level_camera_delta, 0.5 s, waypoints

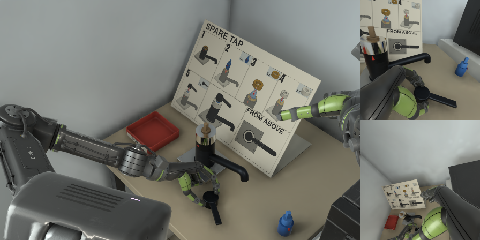R 205 491 558, -58 55 60, 79 22 57, 96, tips 15 -12 123, 21 106 124, 4 106 125, -13 107 122, -28 104 102. L 61 955 737, 56 70 -44, -69 10 -72, 37, tips 16 -24 124, 24 -72 125, 6 -79 125, -10 -43 55, -22 -42 51. Base. Camera 983, -1 68 73, 100 1 0

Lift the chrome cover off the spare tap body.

R500500500500500500500 L446401550499478504531t500518501i500484500m501491500r500502509l500502507 B500500500
